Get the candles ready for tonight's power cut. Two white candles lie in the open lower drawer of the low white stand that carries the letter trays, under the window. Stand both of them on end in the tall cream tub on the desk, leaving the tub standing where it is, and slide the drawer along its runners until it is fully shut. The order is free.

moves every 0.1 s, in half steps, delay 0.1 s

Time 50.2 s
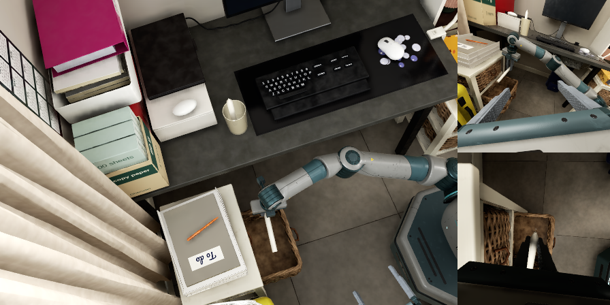C567 R480951368488599506597510520019e559908402 L565886293466542584578463550128e614934212

hold
hold
hold
R500498500
hold
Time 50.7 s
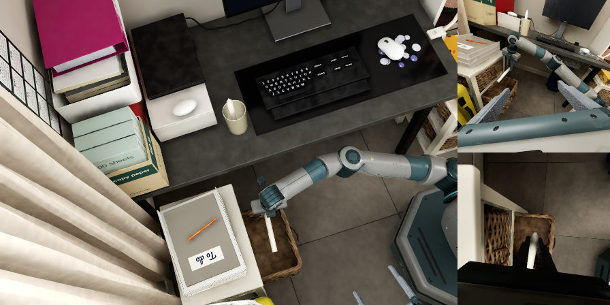C567 R480951368488599506597511520019e559908403 L565886293466542584578463550128e614934212

hold
hold
R503494501 L502496499
R503486501e501486493 L502488499e498494501
R503474501e501474493 L502474499e498480501
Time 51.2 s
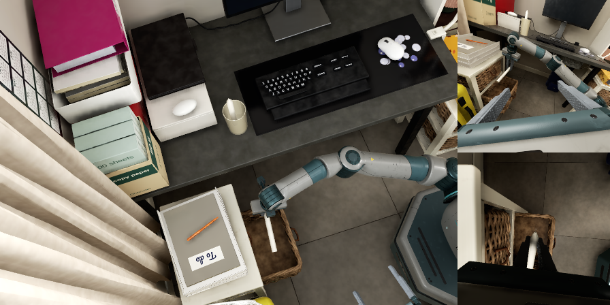C567 R479951368488599506597511520019e559908402 L565885293466542584578463550128e614933212

R502458499e501460493 L503458501e498464501
R502444499e499452492 L503446501e498450501
R502432499e499444487 L501434502e499440503
R502430499e499442487 L501432502e499438503
R503434501e500442489 L501434502e499440503
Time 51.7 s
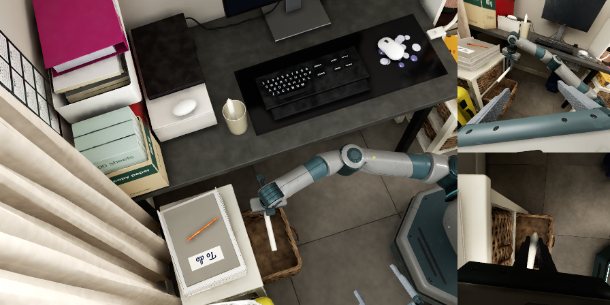C567 R479941368488599506597511520019e560897402 L565876293466542584578463550128e614923212

R503442501e500448494 L502442499e498448501
R503444501e500450494 L502444499e498450501
R502446499e498452494 L502446499e498452501
R502444499e498448494 L503444501e500448500
R502442499e498446494 L503442501e500448500
